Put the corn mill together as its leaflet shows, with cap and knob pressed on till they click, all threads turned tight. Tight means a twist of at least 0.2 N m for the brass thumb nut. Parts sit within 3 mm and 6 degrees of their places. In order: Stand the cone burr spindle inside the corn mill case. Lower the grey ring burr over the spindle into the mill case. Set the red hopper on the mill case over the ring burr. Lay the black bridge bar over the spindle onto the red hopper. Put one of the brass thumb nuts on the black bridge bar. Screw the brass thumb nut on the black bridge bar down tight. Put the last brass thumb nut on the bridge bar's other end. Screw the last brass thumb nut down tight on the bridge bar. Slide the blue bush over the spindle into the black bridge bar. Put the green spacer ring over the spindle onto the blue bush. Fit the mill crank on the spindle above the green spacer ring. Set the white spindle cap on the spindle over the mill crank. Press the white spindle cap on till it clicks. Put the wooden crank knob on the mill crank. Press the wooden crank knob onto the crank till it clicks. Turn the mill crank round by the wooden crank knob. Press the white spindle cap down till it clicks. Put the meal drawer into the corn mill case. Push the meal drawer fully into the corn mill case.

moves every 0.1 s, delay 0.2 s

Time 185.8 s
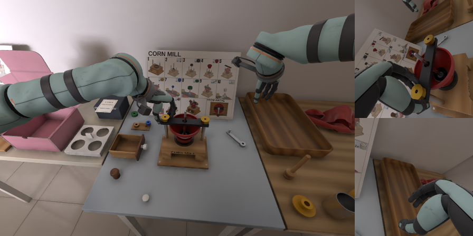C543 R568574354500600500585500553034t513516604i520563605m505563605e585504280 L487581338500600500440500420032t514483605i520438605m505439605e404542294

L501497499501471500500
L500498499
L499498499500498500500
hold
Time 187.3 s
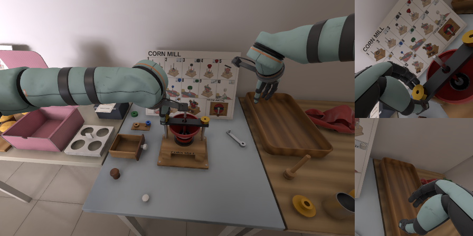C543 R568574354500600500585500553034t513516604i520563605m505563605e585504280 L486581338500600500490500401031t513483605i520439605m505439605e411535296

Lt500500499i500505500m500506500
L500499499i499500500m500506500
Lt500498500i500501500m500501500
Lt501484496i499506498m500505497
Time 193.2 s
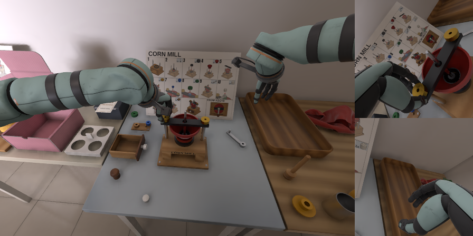C543 R568574354500600500585500553034t513516604i520563605m505563605e585504280 L486581338500600500458500409018t516476604i521443606m504448604e405542294

L500498499500515500500
L501498499500510500500
Lt496468485m500511496
L501498498
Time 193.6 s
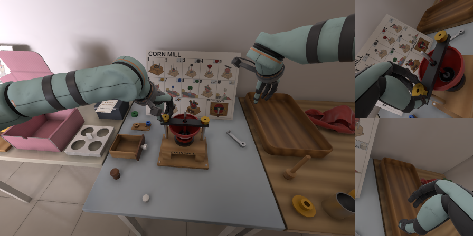C543 R568574354500600500585500553034t513516604i520563605m505563605e585504280 L486581339500600500440500420018t518476604i521444606m505447604e403544294

hold
Lt496475490i497515495m500508497
L501498498500500500500t498491498i499505499m500503499
L501498498500498500500t500501500i500499500m500499500
L501498498500495500500t500501500m501499500
L501499498500488500500t500502500i500498500m501498500
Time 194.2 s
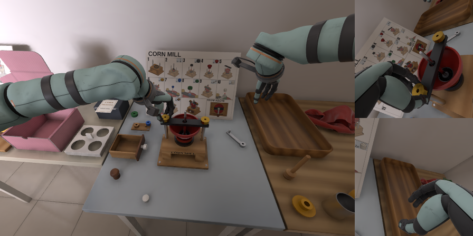C543 R568574354500600500585500553034t513516604i520563605m505563605e585504280 L486581339500600500440500420019t518477605i521443606m504447604e403544294

L500499498500473501500t499502500i500498500m500498500
L500498498500459501500t499505500i500495500m500494500
L501498499501453500500t497504500m500493500
L500498499501455500500t496503499i499499499m501493500
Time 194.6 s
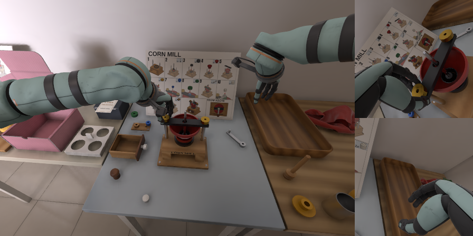C543 R568574354500600500585500553034t513516604i520563605m505563605e585504280 L486581338500600500466500406025t518480605i521440606m504444605e408538296

L499497500501471500500t496501500m501498501
Lt497500500
hold
hold
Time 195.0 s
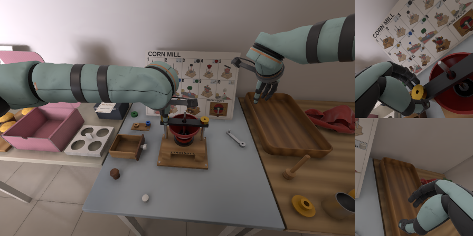C543 R567574354500600500585500553034t513516604i520563605m505563605e584504280 L486581339500600500517500401032t514483604i520439605m505438605e417531298

hold
hold
L501499498t500495500i500504501m500506500
hold
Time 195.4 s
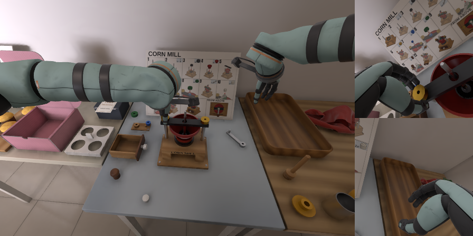C543 R568574354500600500585500553034t513516604i520563605m505563605e585504280 L486581339500600500517500401032t513483605i520439605m505439606e417531298

Lt500495500i500504500m500506500
L500498498t499500500i500507500m500506500
Li500507500m500504500
Lt500492498i499504499m500504498
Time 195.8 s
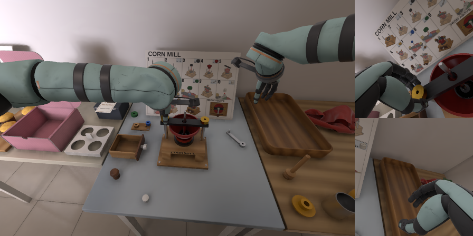C543 R567574354500600500585500553034t513516604i520563605m505563605e584504280 L486581338500600500517500402024t513480605i520443606m505444606e417531298

Lt502478493i498509496m500509495
Lt504467487i498514494m499514493
Lt504470488
Li498515495
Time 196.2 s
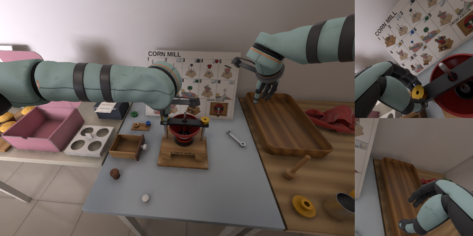C543 R567574354500600500585500553034t513516604i520563605m505563605e585504280 L487581338500600500517500401021t513478604i520444605m505446605e417531298

hold
L499497499
Lt504471488i497516495m500515493
Lt504468485i497517494m500517492
hold
L499497499500499500500m501516492
L499497499500503500500
L499497499500510500500
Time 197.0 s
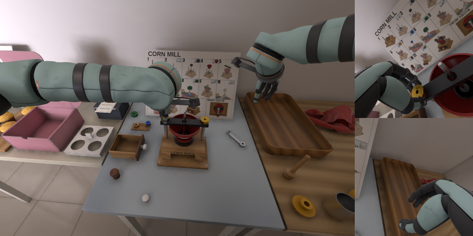C543 R567574354500600500585500553034t513516604i520563605m505563605e584504280 L486581338500600500517500401019t513477604i521445605m503446605e417530298

L499497499500514500500
L500497499500516500500
L500498499500516500500
L500498499500516500500
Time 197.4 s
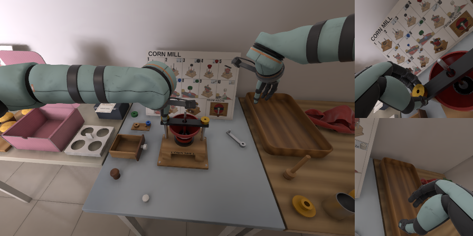C543 R568574354500600500585500553034t513516604i520563605m505563605e585504280 L486581338500600500502500400019t516477604i521445605m506447605e413534297

L501497498500514500500t498467485i497518493m498513494
L501497498500509500500
L502497498501507500500t495468485m499512494
L501497498501506500500
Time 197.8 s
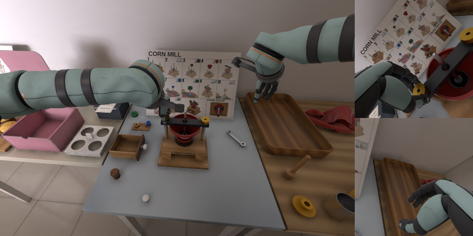C543 R568574354500600500585500553034t513516604i520563605m505563605e585504280 L486581338500600500481500402018t520477604i521444605m505449604e409537296

L500498499500506500500t494468485
L501497499500506500500
L500498499500500500500t492468485
hold
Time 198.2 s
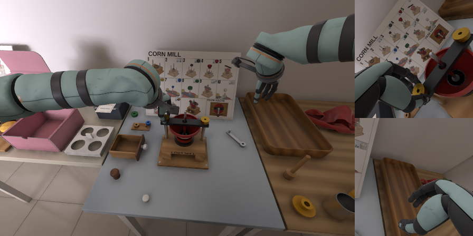C543 R568574354500600500585500553034t513516604i520563605m505563605e585504280 L486581338500600501472501404017t520476604i521444605m504449604e407539295

hold
hold
Lt491468485
Lt492469486i496518493
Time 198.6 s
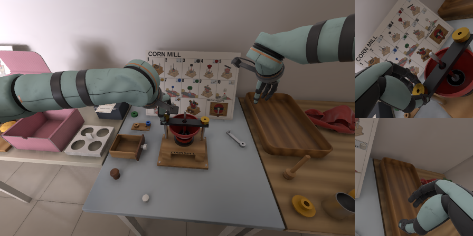C543 R568574354500600500585500553034t513516604i520563605m505563605e585504280 L486581339500600501474501403018t520476604i520444605m504449604e407539296

Lt496485496i498509498m500505498
Lt501500500i501500500m500501500
Lt500501500i501499500m500499500
Lt499501500i501498500m500498500
Lt498501500i500498500m500497500
Lt499502500i500497500m500496500
Lt496508500i500493500m501489500
Lt493508500i499495500m501488500
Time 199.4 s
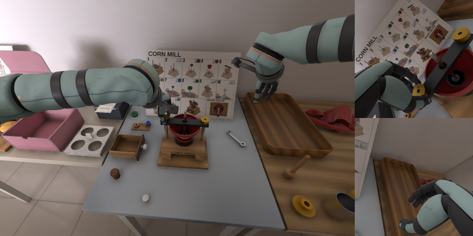C543 R568574354500600500585500553034t513516604i520563605m505563605e585504280 L486581339500600501473501404023t520479605i521441606m504446605e407539296

Lt494505500m501492500
Lt496501500
Lt498499500
L500498498
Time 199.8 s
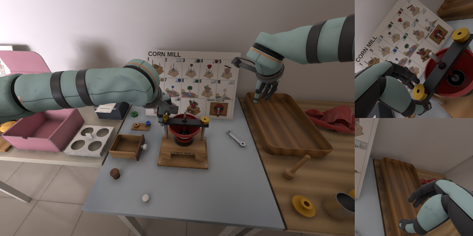C543 R568574354500600500585500553034t513516604i520563605m505563605e585504280 L486581339500600501473501404038t515486605i521436606m505435605e407539296

hold
L500497499
L500490499
L500479499
L497474502
